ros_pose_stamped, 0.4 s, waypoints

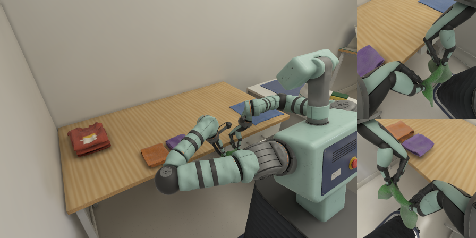R 343 106 851, -57 26 -78, 82 24 -51, 1, tips 12 31 104, 18 42 105, 4 47 103. L 343 187 852, -56 -27 -78, -82 24 51, 0, tips 15 -30 105, 18 -43 106, 4 -42 103. Base. Camera -200 691 1523, 74 -38 -55, -48 -88 -4
right_pose: {position: {x: 0.3434, y: 0.1056, z: 0.8514}, orientation: {x: -0.609, y: -0.721, z: 0.086, w: 0.320}}
right_gripper: {position: 0.0012}
right_thumb: {thumb_x: 0.0119, thumb_y: 0.0306, thumb_z: 0.1041}
right_index: {index_x: 0.0185, index_y: 0.0419, index_z: 0.1055}
right_middle: {middle_x: 0.0042, middle_y: 0.0470, middle_z: 0.1026}
left_pose: {position: {x: 0.3429, y: 0.1866, z: 0.8524}, orientation: {x: 0.610, y: -0.720, z: -0.085, w: 0.320}}
left_gripper: {position: 0.0002}
left_thumb: {thumb_x: 0.0145, thumb_y: -0.0298, thumb_z: 0.1050}
left_index: {index_x: 0.0181, index_y: -0.0432, index_z: 0.1058}
left_middle: {middle_x: 0.0036, middle_y: -0.0421, middle_z: 0.1034}
base: {forward: 0.0000, left: 0.0000, turn_left: 0.000}

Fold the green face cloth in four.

right_pose: {position: {x: 0.3609, y: 0.1055, z: 0.8435}, orientation: {x: -0.610, y: -0.726, z: 0.078, w: 0.308}}
right_gripper: {position: 0.0000}
right_thumb: {thumb_x: 0.0176, thumb_y: 0.0630, thumb_z: 0.0868}
right_index: {index_x: 0.0138, index_y: 0.0170, index_z: 0.0911}
right_middle: {middle_x: 0.0038, middle_y: 0.0419, middle_z: 0.1004}
left_pose: {position: {x: 0.3600, y: 0.1870, z: 0.8433}, orientation: {x: 0.612, y: -0.724, z: -0.074, w: 0.309}}
left_gripper: {position: 0.0000}
left_thumb: {thumb_x: 0.0176, thumb_y: -0.0655, thumb_z: 0.0849}
left_index: {index_x: 0.0146, index_y: -0.0191, index_z: 0.0918}
left_middle: {middle_x: 0.0046, middle_y: -0.0345, middle_z: 0.0986}
base: {forward: 0.0000, left: 0.0001, turn_left: 0.000}
